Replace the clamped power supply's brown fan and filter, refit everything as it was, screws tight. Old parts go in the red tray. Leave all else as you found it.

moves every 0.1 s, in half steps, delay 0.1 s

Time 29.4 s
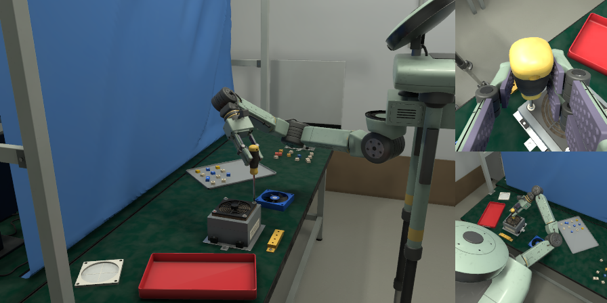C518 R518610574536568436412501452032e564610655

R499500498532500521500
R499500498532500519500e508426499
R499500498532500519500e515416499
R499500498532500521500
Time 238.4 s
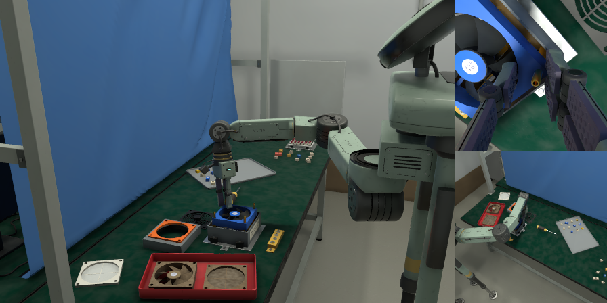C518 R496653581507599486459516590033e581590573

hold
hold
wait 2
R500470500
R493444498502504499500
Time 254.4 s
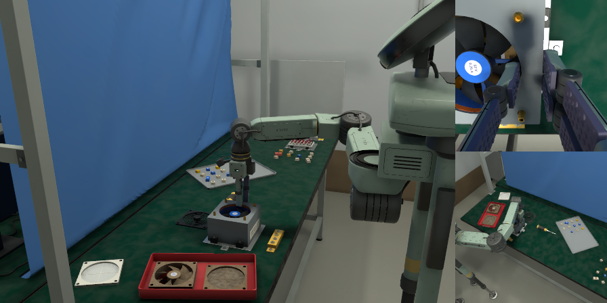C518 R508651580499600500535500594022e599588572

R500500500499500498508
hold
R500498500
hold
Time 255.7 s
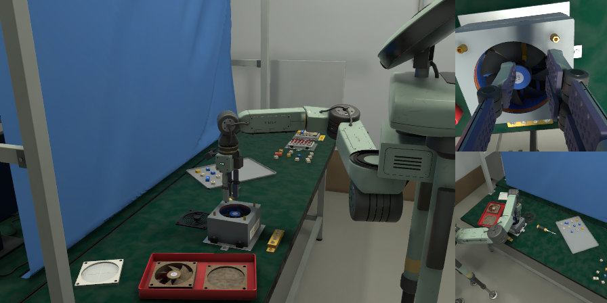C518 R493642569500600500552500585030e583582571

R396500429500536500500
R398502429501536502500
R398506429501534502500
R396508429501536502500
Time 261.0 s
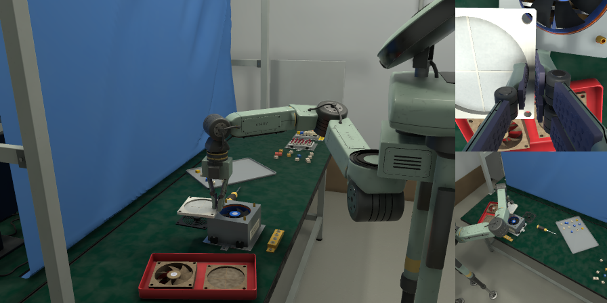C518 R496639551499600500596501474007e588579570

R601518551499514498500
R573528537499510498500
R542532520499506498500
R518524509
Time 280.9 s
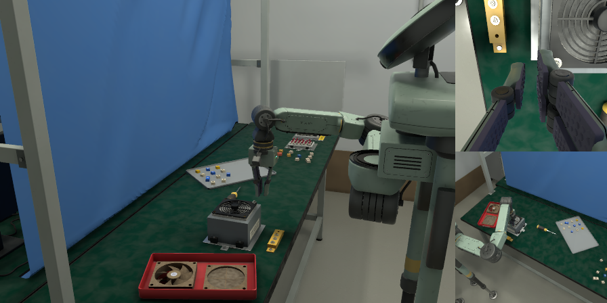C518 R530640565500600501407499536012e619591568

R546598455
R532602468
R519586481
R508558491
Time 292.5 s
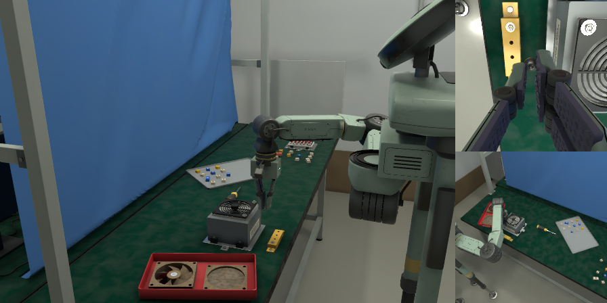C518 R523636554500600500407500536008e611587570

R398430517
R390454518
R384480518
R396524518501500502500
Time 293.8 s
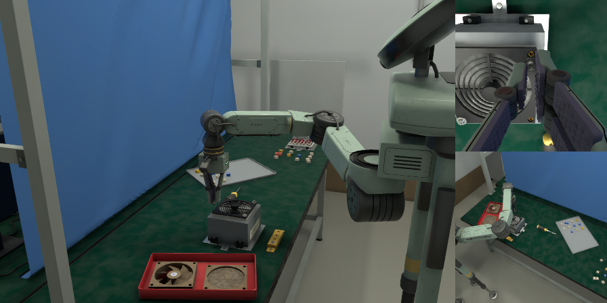C518 R487639559500600500407500535007e576587572

R500526500
R500522500
R500514500
hold
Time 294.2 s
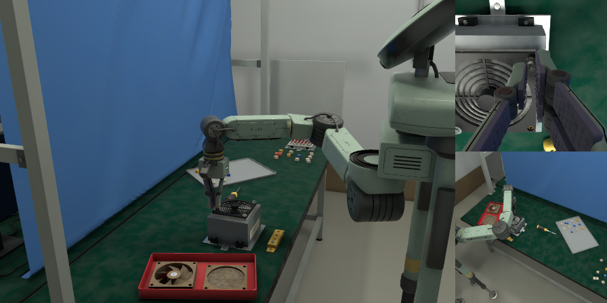C518 R487644559500600500407500535007e576589573

hold
hold
R500502500
R500504500
R500506500
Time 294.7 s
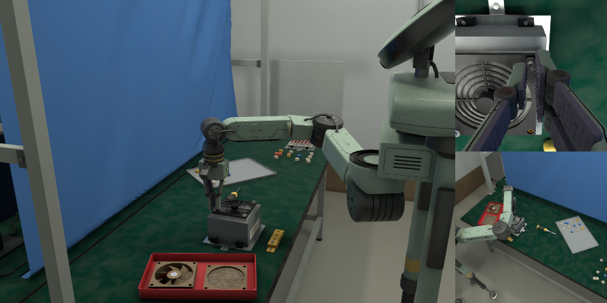C518 R487645559500600500407500535007e576589573

R500506500
R500508500
R500508500
R500506500
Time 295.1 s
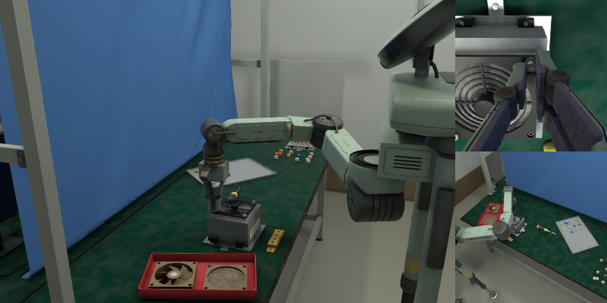C518 R487646559500600500407500536007e576590573

R500500500
hold
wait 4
R500500500500500500510
R500500500500500500505
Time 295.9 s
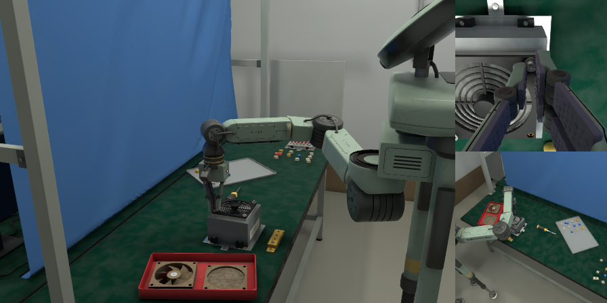C518 R487646559500600500407500536009e576590573

hold
hold
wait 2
R502474499
R508444497
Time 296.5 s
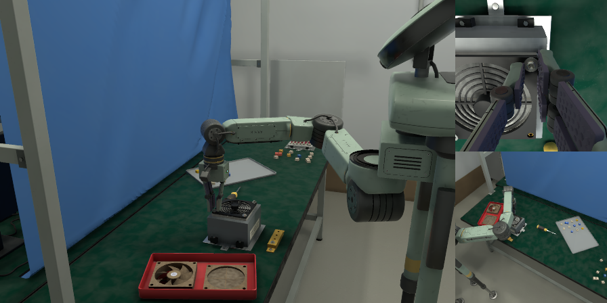C518 R487646559500600500407500535013e577589573

R531420492
R559414482
R589442475
R609480468
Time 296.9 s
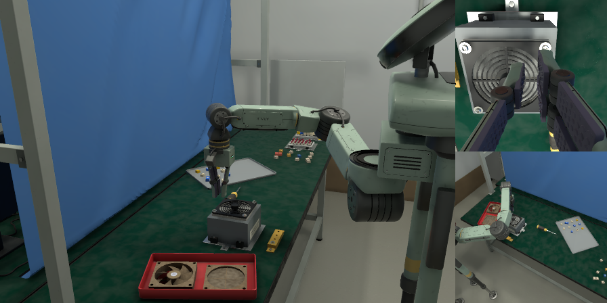C518 R496629557499600500406499535013e587581571

R615524466
R609556468
R596580472
R584596474
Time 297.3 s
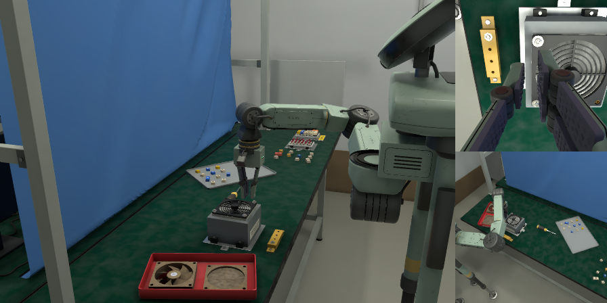C518 R519636550499600501406499535013e610587570

R563606479
R547608484
R528586491
R513560496
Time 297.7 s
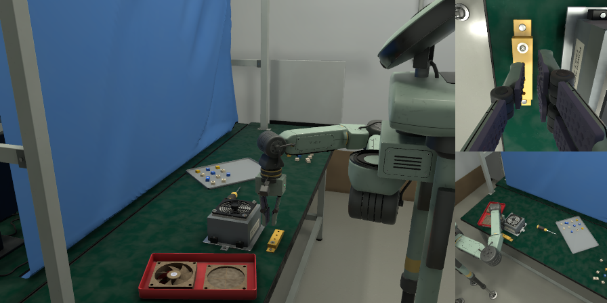C518 R532658546500600500406500535013e620598569

R504532499
hold
hold
hold
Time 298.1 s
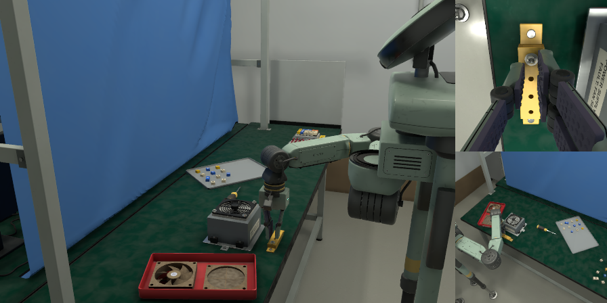C518 R533664546500600500407500535013e621600569

R501510502
R501518502
R501520502
R500518500
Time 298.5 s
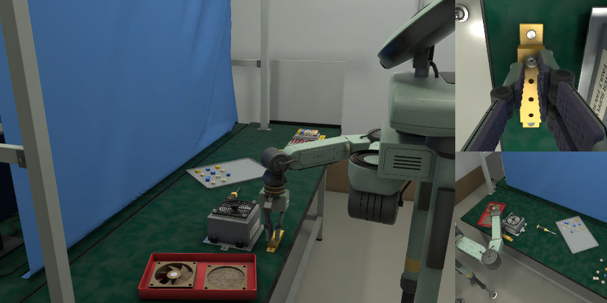C518 R533667546500600500407500536013e621602569

hold
hold
hold
R500502500
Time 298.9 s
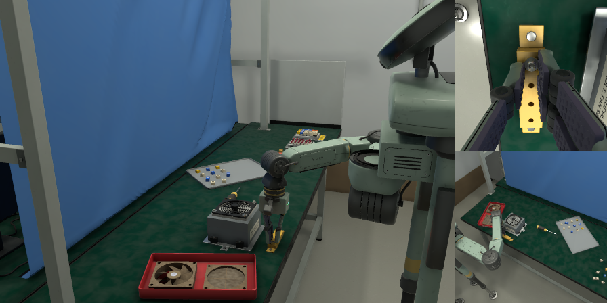C518 R533668546500600500407500535012e621602569

hold
R501504502
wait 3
R500502500500500500495
hold
hold
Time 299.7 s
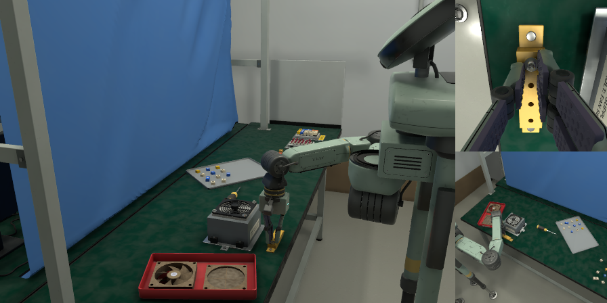C518 R533668546499600500406500535009e621602569

R500502500501500497497
hold
R500502500500500500500
hold
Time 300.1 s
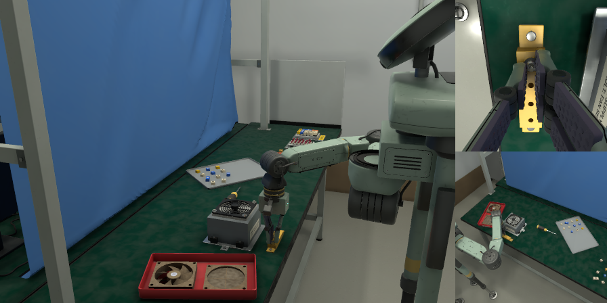C518 R533668546500600500406500535007e620602569

hold
R500490500
R500476500
R497450503
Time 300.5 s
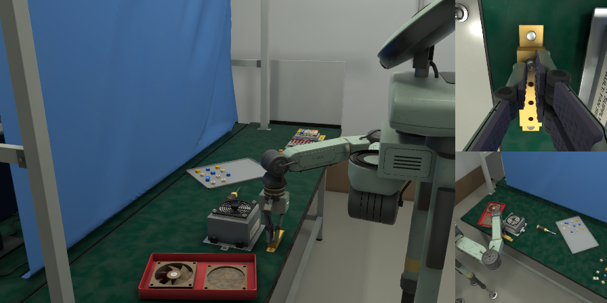C518 R533666546500600500406500535007e621601569

R492428509
R480408521
R465394535
R451394548
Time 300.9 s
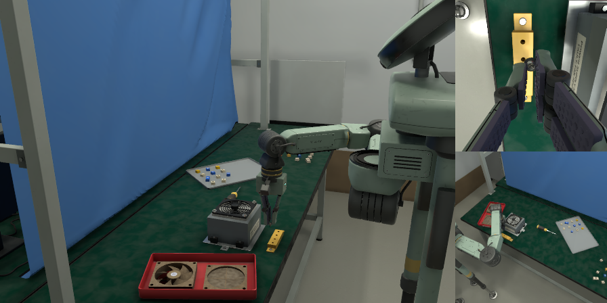C518 R529647550500600500406500535007e617592569

R440402560
R431416571
R425430578
R418454584
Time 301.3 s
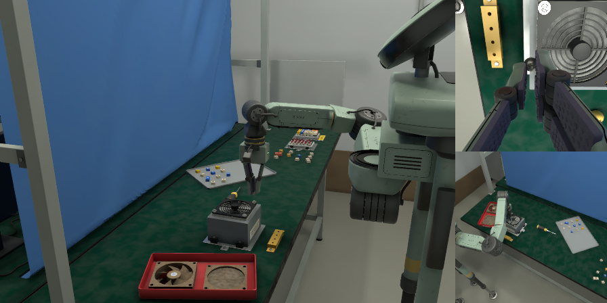C518 R515628565500600499406500535007e603583570

R415482585
R420522582
R434556568
R460568543
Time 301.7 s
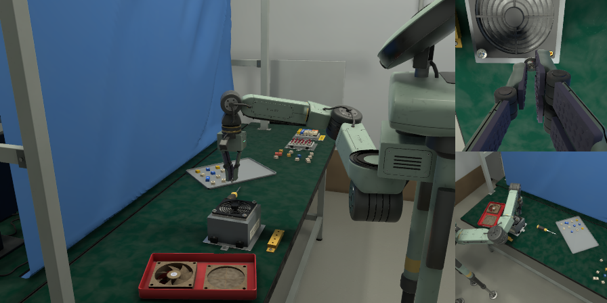C518 R498631581501600499406501535007e587586572

R483558518
R496534508
R499512503
hold
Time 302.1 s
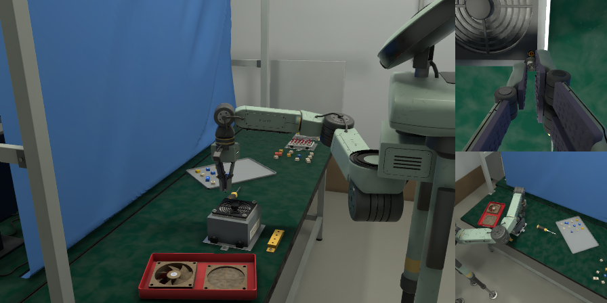C518 R496639584500600500406500535007e585589573

hold
R500512500
R500522500
R500526500
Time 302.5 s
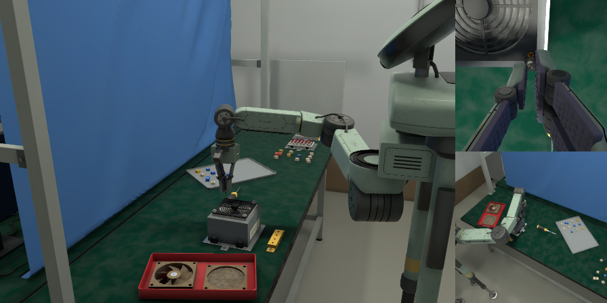C518 R496641584500600500406500535007e585590574

R499522498
R499514498
R500506500
hold
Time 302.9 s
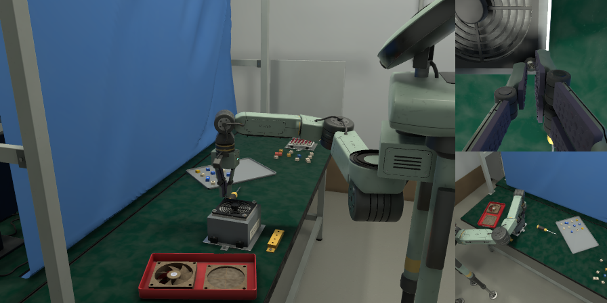C518 R496645583500600500406500535007e585592574

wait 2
R500502500
R501504502
R501506502
R500508500
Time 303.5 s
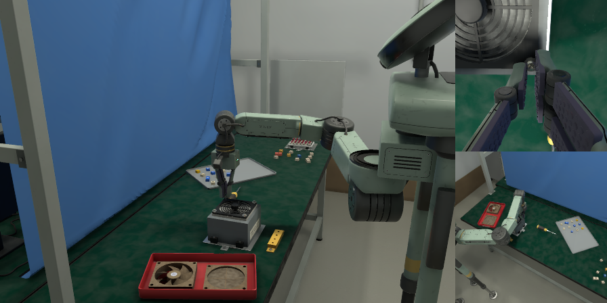C518 R496645584500600500406500535007e586592574

R500508500
R500508500
R500506500
R500500500
hold
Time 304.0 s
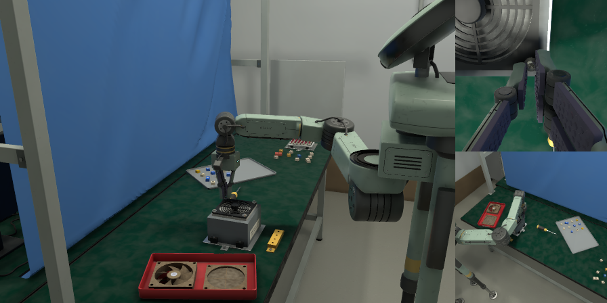C518 R496646583500600500406500535007e586593574

hold
hold
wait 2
R500500500500500500505
hold
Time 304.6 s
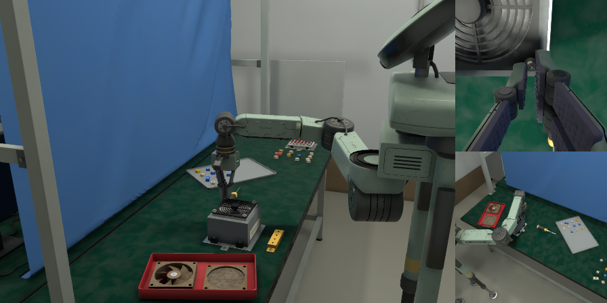C518 R496646583500600500406500535008e586593574

hold
hold
hold
hold
R501482508500500500540
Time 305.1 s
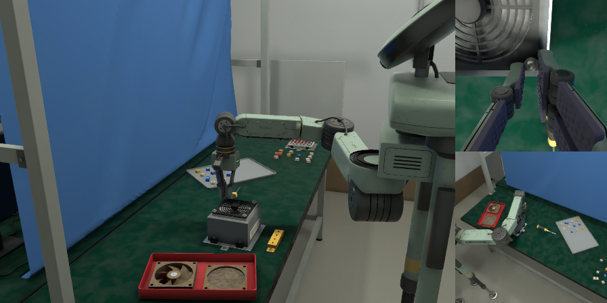C518 R496646583500600500406500535013e586593574

R502466525502498499540
R506468561506496498540
R510484594508494497540
R512502612508494497500
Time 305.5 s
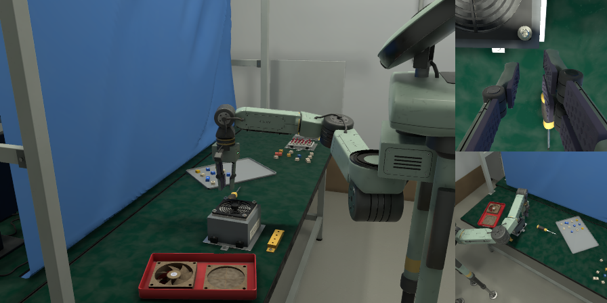C518 R497640596501600503406500533032e584590573

R511514616508494497500
R510526613508492497500
R511534602508492499500
R509538577508496499500
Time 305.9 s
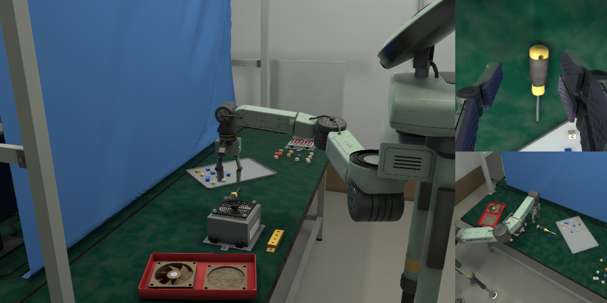C518 R500645619502600507404500528056e578593574

R505534547506498498500
R500522519
R500508506
hold
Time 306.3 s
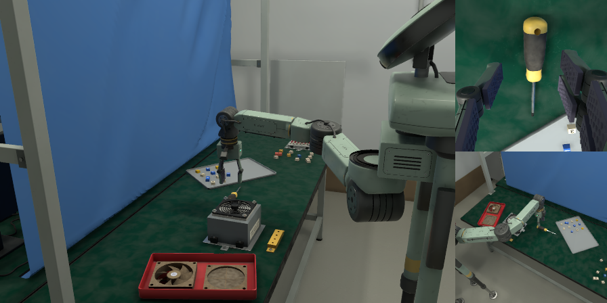C518 R500650625503600509404501527056e576595574

hold
R497522505
R497544511
R498558513
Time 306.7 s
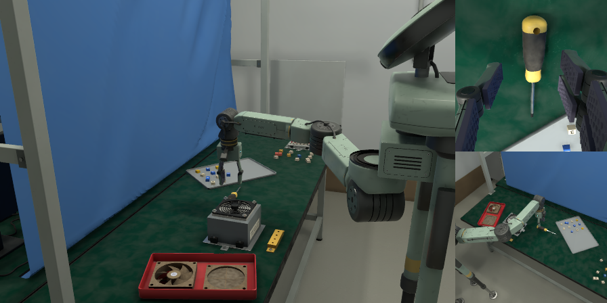C518 R500654627503599510404500527056e575598574

R499556511
R501554508503500501500
R501550504
R501544502
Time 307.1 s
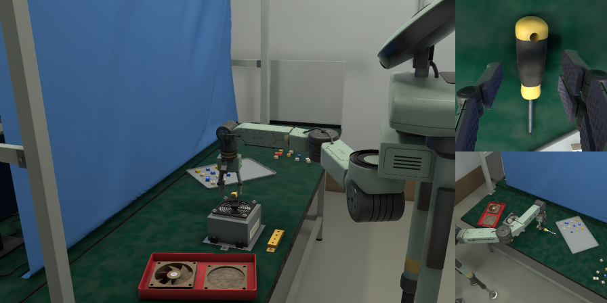C518 R500666628503599510404500527056e575603574

R500538500
R499522498
hold
hold
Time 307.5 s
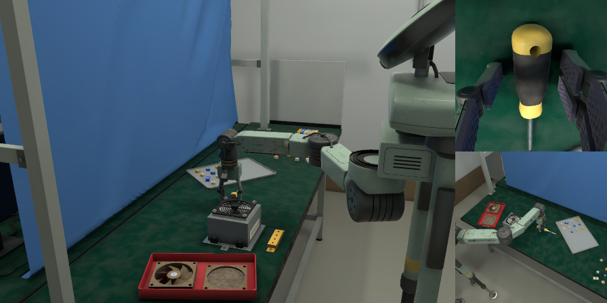C518 R500671628503599511404500527056e575606574

hold
R500500500500500500460
R500500500500500500460
R500500500500500500460
R500500500500500500460
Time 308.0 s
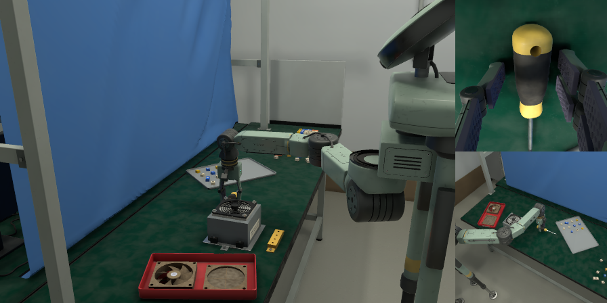C518 R500671628503599511404500527044e576606574

R500500500500500500460
R500500500500500500464
hold
hold
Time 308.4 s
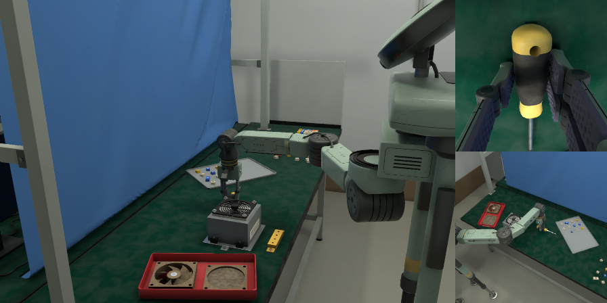C518 R500671628503599511404500527032e576606574

hold
hold
hold
hold
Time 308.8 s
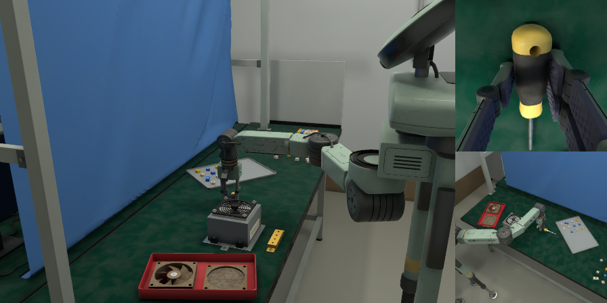C518 R500671628503599511404500527031e576606574

R500476500
R500448500
R500412500
R500390500
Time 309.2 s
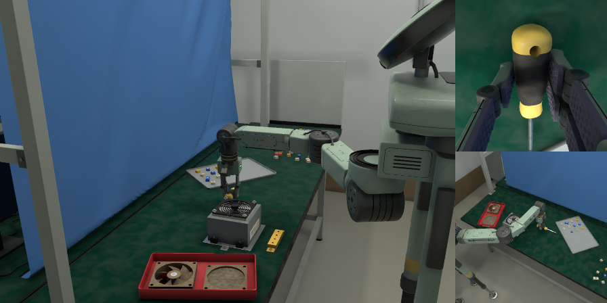C518 R500661628503599511404500527031e576601574

R499380498498502501500
R498380494497504503500
R499382485492508513500
R497384472485512524500
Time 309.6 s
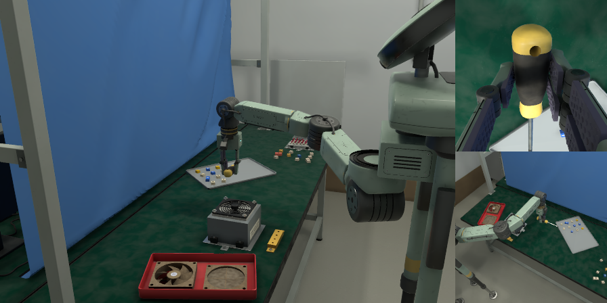C518 R500635627498600508405496530031e575589572

R498390456476520535500
R496400444468526544500
R496410438460530549500
R496426436455528549500
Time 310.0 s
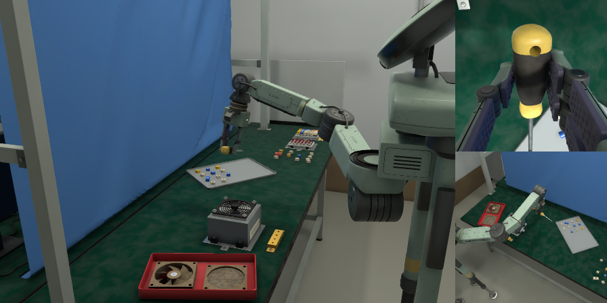C518 R499613615468594489416477549031e587586572

R495438434453528547500
R497452434450526546500
R497468434447522545500
R495480434443520544500
